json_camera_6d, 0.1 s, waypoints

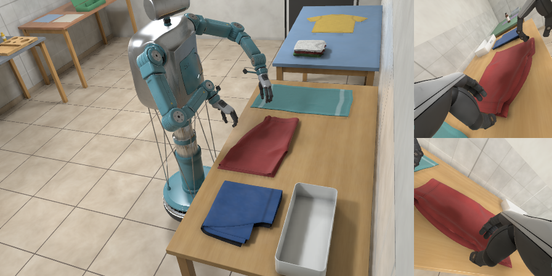R 122 -82 1890, 23 77 60, 71 28 -64, 43, tips 15 18 125, 21 76 125, 4 76 125. L 326 -220 2027, 8 88 46, -34 -41 85, 43, tips 15 -18 124, 21 -76 125, 4 -76 126. Base. Camera 1971, -13 -80 -58
{"right": {"position": [0.122, -0.082, 1.890], "rotation": [0.662, -0.571, 0.486, 0.715, 0.284, -0.639], "gripper": 0.043, "thumb": [0.015, 0.018, 0.125], "index": [0.021, 0.076, 0.125], "middle": [0.004, 0.076, 0.125]}, "left": {"position": [0.326, -0.220, 2.027], "rotation": [-0.936, 0.225, -0.269, -0.342, -0.411, 0.845], "gripper": 0.043, "thumb": [0.015, -0.018, 0.124], "index": [0.021, -0.076, 0.125], "middle": [0.004, -0.076, 0.126]}, "base": [0.000, 0.000, 0.000]}

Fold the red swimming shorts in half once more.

{"right": {"position": [0.177, -0.140, 1.947], "rotation": [0.724, -0.568, 0.390, 0.619, 0.287, -0.731], "gripper": 0.044, "thumb": [0.015, 0.018, 0.125], "index": [0.021, 0.077, 0.125], "middle": [0.004, 0.077, 0.125]}, "left": {"position": [0.342, -0.229, 2.033], "rotation": [-0.964, 0.164, -0.210, -0.260, -0.411, 0.874], "gripper": 0.043, "thumb": [0.015, -0.017, 0.125], "index": [0.021, -0.077, 0.125], "middle": [0.004, -0.076, 0.125]}, "base": [0.000, 0.000, 0.000]}
